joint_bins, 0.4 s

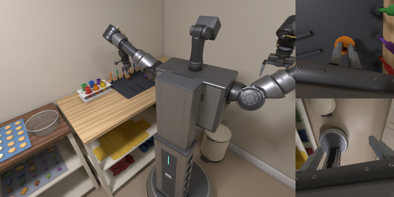R joints -31 140 54 119 -75 40 160, 427 -310 271, 0 0 -100, 0 -100 0, 110. L joints 11 121 -50 100 -49 24 53, 231 714 82, -1 1 -100, 63 78 0, 15. Torso joints 685. Base. Camera -635 -289 754, 60 54 -59, 63 -77 -7

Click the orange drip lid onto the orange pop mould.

128 128 128 128 128 128 128 255 155 156 78 135 137 133 100 20 128 128 128 128
